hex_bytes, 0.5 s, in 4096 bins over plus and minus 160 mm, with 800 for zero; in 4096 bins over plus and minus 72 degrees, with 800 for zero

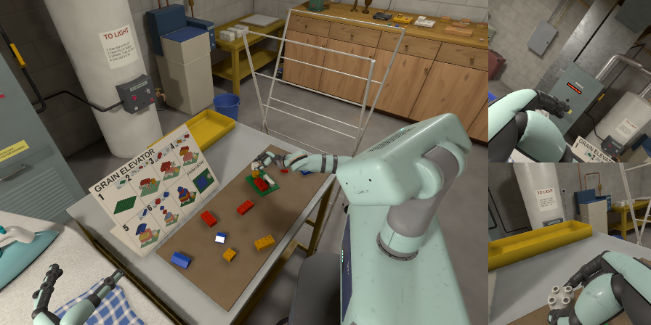R 38 814 870, -81 57 -10, -13 -1 99, 16, tips 13 19 104, 13 57 105, 5 37 54. L -240 397 193, 7 13 99, 100 -3 -7, 81, tips 13 10 103, 18 -89 104, 3 -89 105. Base. Camera 893, -1 68 74, 100 1 0

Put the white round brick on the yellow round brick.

6E08357A98FF806753FD680080080080080080080080D7F97FE7FC809800800800000800800800800800800800800800800800800
